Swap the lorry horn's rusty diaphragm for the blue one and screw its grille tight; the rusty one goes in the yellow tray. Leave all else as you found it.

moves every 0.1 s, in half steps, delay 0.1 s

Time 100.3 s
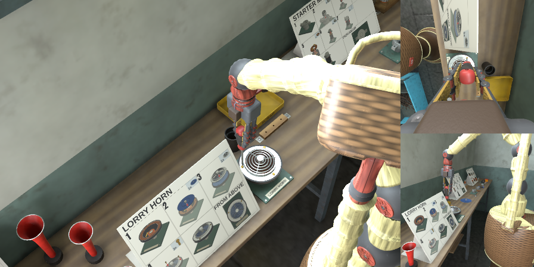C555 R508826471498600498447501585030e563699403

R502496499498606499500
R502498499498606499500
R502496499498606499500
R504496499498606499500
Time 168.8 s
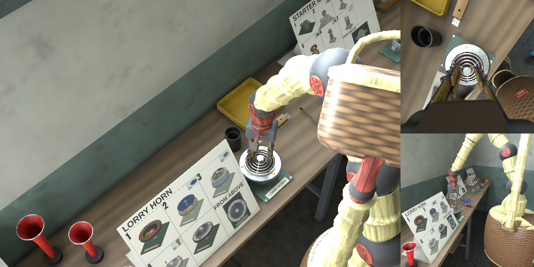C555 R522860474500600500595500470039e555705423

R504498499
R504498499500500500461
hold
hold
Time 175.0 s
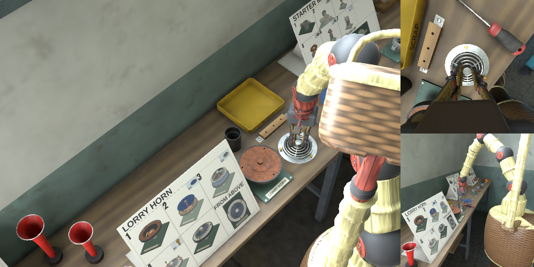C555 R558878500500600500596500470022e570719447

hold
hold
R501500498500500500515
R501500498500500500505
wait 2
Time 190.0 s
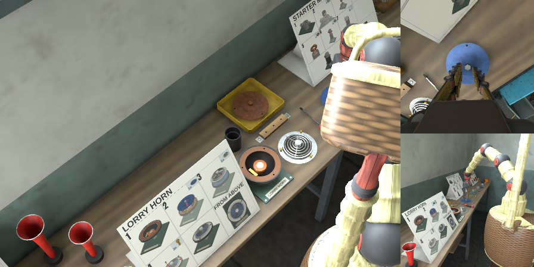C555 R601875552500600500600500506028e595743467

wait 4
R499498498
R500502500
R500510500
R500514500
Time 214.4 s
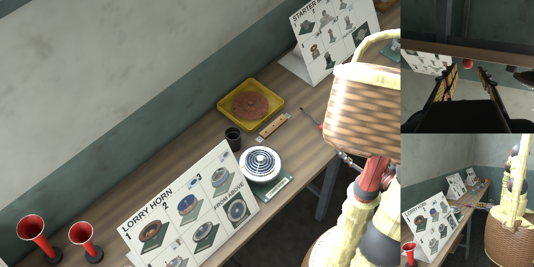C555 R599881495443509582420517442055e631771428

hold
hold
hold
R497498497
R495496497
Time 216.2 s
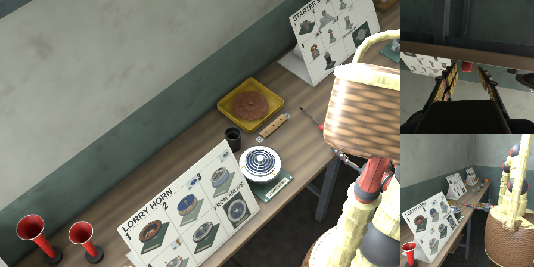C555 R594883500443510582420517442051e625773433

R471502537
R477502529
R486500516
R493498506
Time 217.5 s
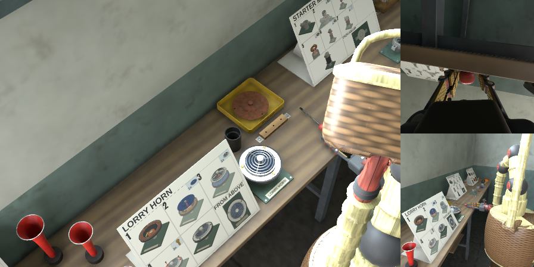C555 R588884509443510581420517442040e620774437

R499496498500500500460
hold
hold
hold
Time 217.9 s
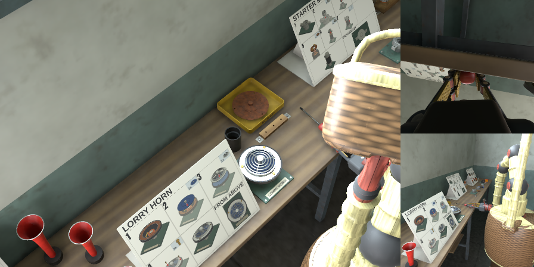C555 R588884509443510581420517442030e620774437

hold
hold
hold
hold
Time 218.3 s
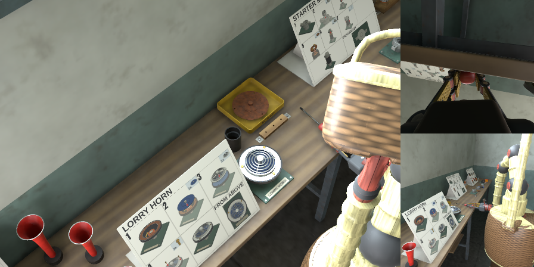C555 R588884509443510581420517442030e620774437

R499488498
R499480498
R499472496
R497468497
R498470499
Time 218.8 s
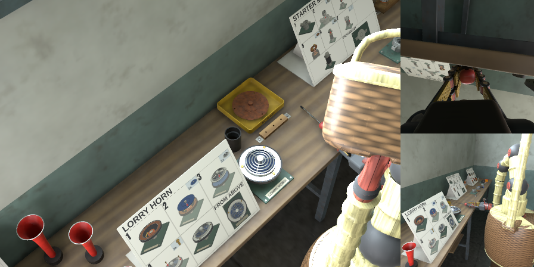C555 R588880509443511582420517442030e620769436

R499476498
R499484498
hold
hold
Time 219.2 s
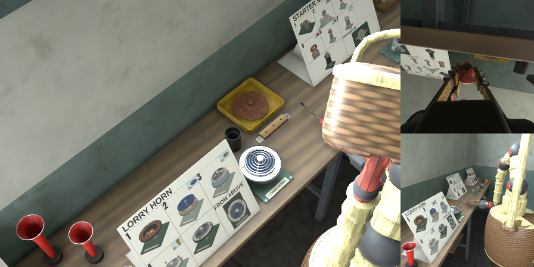C555 R588876509443511581420517442030e619767435

hold
R496486501503500495500
R492474508507498486500
R481456522510494468500
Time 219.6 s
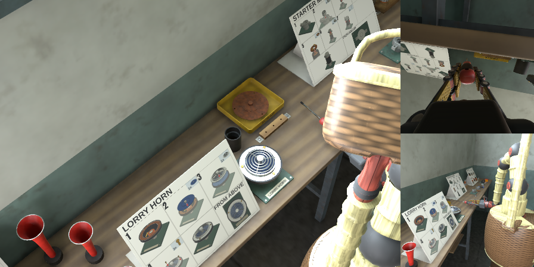C555 R588874510443512581422522442030e618764434

R470442535514492451500
R457432549517486433500
R450428553519480424500
R445424550520476420500
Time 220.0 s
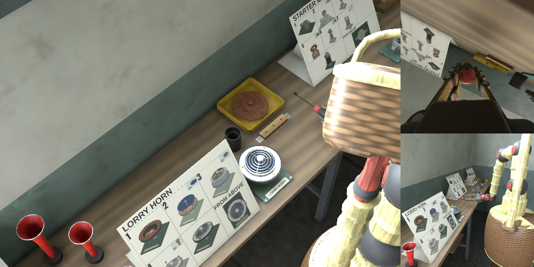C555 R579862520445529578447560440030e606745428

R442422538522472420500
R439420520520466420500
R440424502519462423500
R446428483517456425500
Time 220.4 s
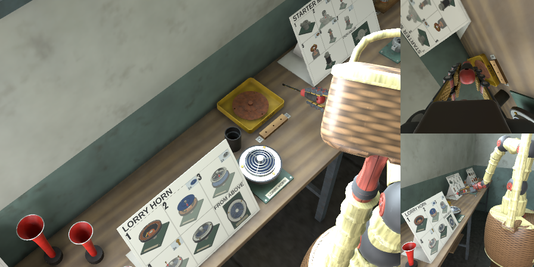C555 R567846526451551571506583445030e593727415

R450436470514452428500
R458444459512450430500
R463450454511446433500
R464454452510442435500
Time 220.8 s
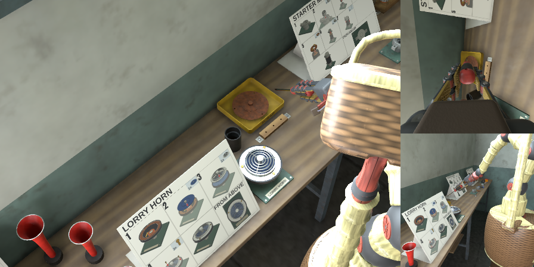C555 R557834518459569560565568466030e587713402

R465458454506440438500
R466464457501440444500
R467470461499442451500
R465472462498438453500
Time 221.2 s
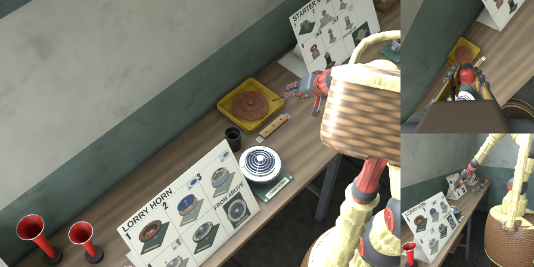C555 R549826509469583546594533505030e583698400

R462472458496434453500
R462472458494430454500
R461476457492428456500
R461478457489424459500
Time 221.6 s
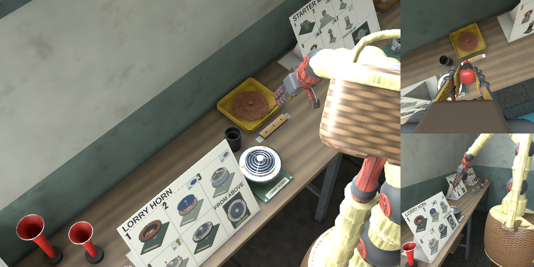C555 R540820501479593530585502553030e579693400

R460480459488422462500
R461484461484422465500
R461488461482422470500
R465498464481430476500
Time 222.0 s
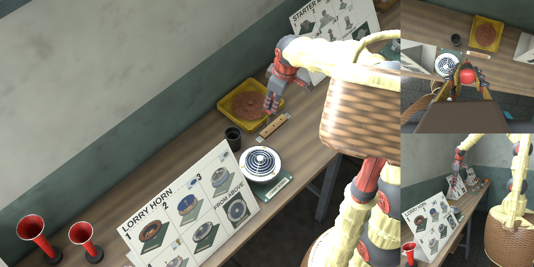C555 R531816493493599512540492591030e573694403

R473512470483444482500
R486524477487462489500
R494530487491480496500
R500526494496492499500
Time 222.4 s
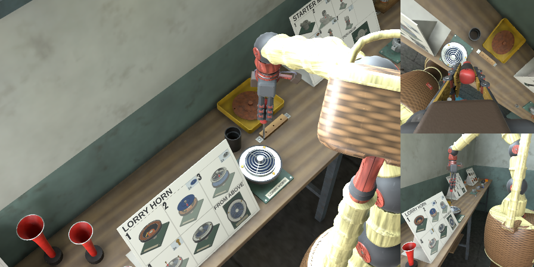C555 R526820489500600501510499599030e568696409

R503516497
R503504497
R503498497500500500500
hold
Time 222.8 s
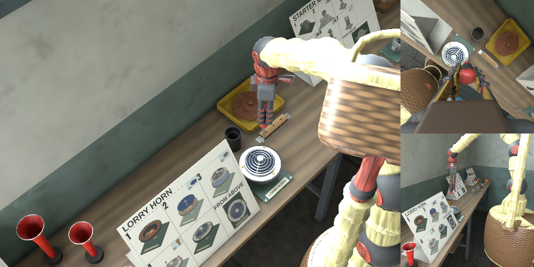C555 R526823489500600500509500600030e567697410

hold
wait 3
R506496498
hold
R506496498
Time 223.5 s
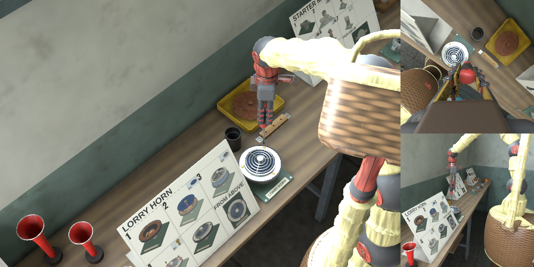C555 R526823489500600500509500600030e567697410

hold
hold
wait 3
R504506499
R504514499
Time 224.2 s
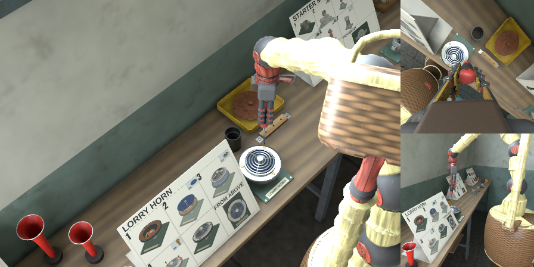C555 R526824489500600500509500600030e567697410

R504512499
hold
hold
hold
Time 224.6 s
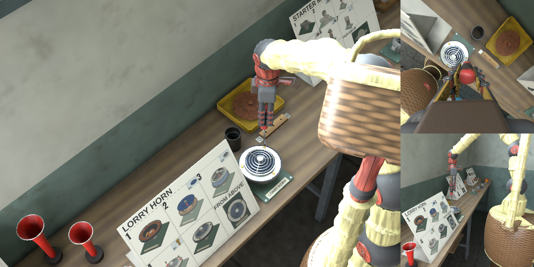C555 R526826489500600500509500600030e567698411

R503502497
R503508497
R503506497
hold
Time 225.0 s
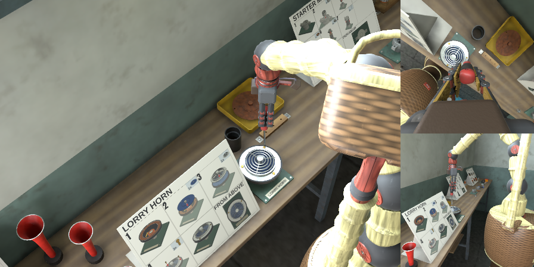C555 R527826489500600500509500600030e567698411

hold
R501498498
R499492498
hold
R504492499
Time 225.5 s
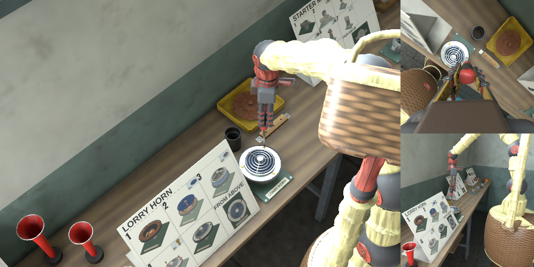C555 R526826489500600500509500600030e567698411

hold
hold
R502502499
R499506498
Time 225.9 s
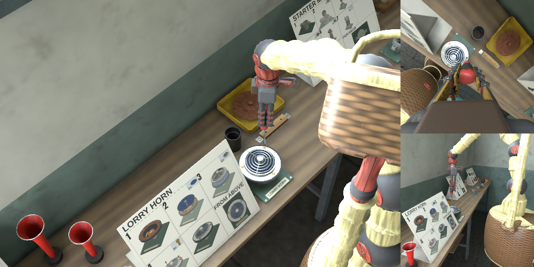C555 R526826489500600500509500600030e567698411

R499504498
hold
hold
R504496499
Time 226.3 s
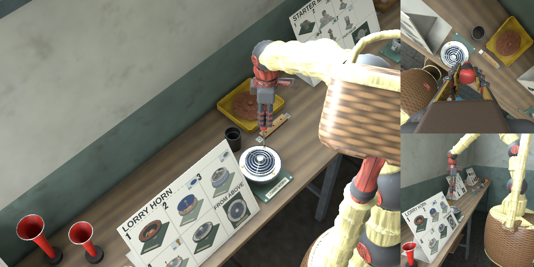C555 R526826489501600500509500600030e566698412

R504492499
hold
hold
R504494499
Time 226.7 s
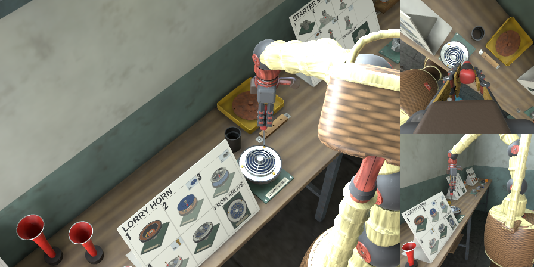C555 R526826489500600500509500600030e567698411

hold
hold
hold
R501502498
R501506498
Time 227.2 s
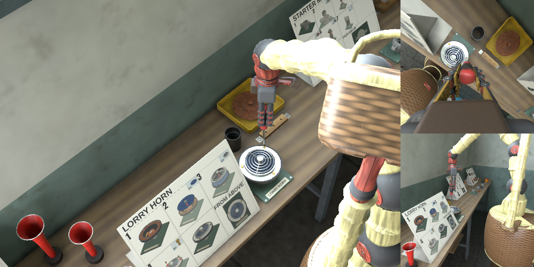C555 R526826489500600500509500600030e567698411

R503506497
hold
hold
R504498499500542500500
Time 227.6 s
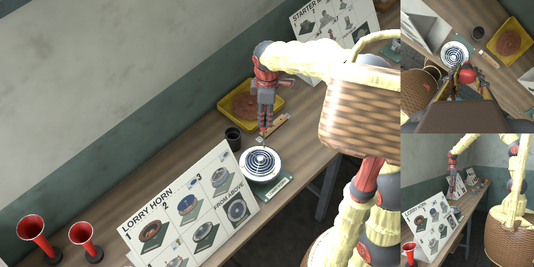C555 R526827489500600500509500600030e566698411

R504498499500586500500
R506498498501604502500
R506498498501604502500
R506498498499604502500
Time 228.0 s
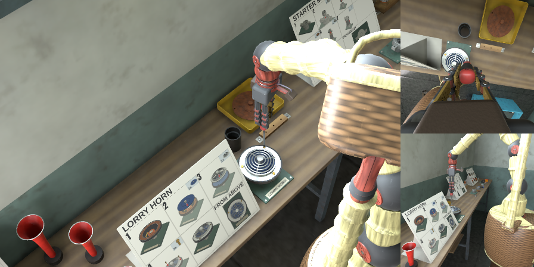C555 R526827489500600501564499577030e567698411

R504498499498604501500
R501498498498604501500
R503500495500604500500
R503500495501604502500
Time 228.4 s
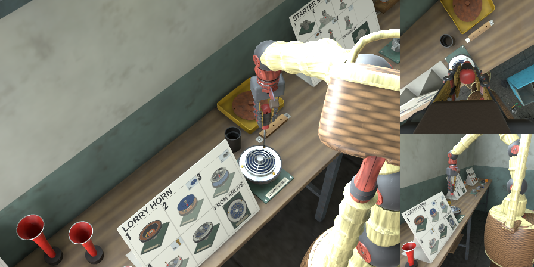C555 R527827489501600500600499510030e567698411

R503500497501604502500
R503500497499606502500
R501500498499606502500
R501500498501604502500
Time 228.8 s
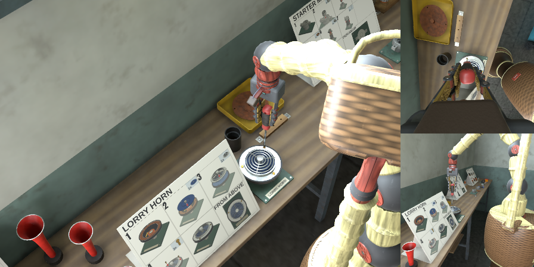C555 R527827488501600500577500437030e566698411

R501500498501604502500
R501500498501604504500
R501500498501604504500
R502500499501604504500
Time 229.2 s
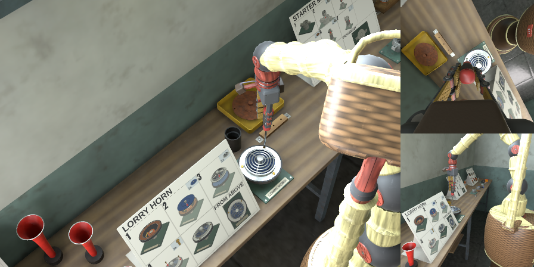C555 R527827488501600500501500400030e566699411

R502500499501604502500
R502500499501606502500
R502498499501598502500
R502494499501556502500
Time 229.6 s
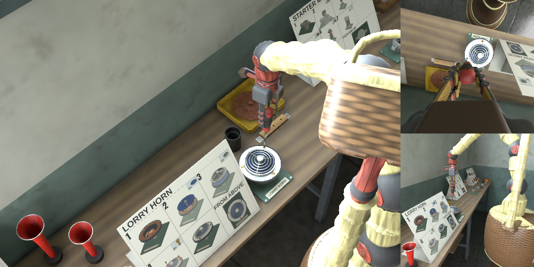C555 R526827488501600499438500422030e566699411

R502488499502504501500
R502488499502452501500
R504490499501414502500
R505496497500398500500
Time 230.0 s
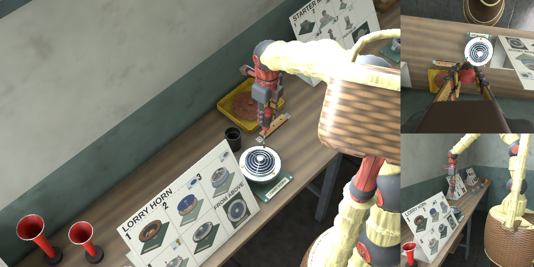C555 R526826488500600500454500411030e567698410

R504496499500394500500
R504496499500394500500
R504496499500396500500
R504496499500396500500
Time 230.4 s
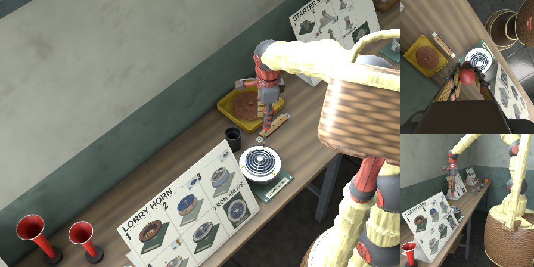C555 R527826488500600500530500405030e567698410

R504496499500394500500
R504496499500394500500
R504498501500394500500
R502498501500394500500
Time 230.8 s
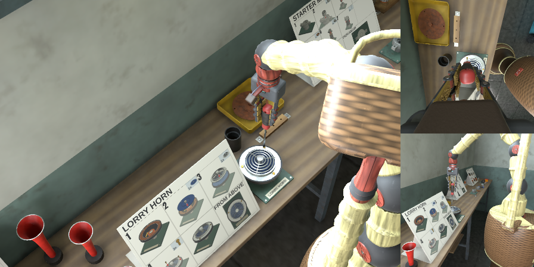C555 R527826488500600500589500454030e567698411

R502496499502394499500
R502496499502394499500
R502496499500394500500
R502496499500396500500
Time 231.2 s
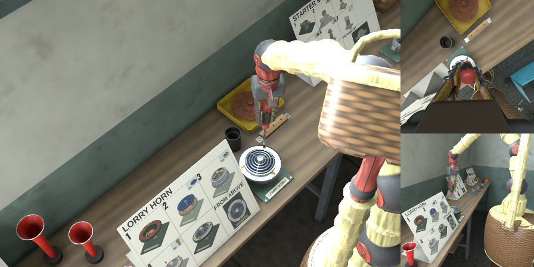C555 R527826489500600500598500522030e567698410

R502496499500402500500
R502496499502438499500
R502496499502478499500
R504496499500496500500
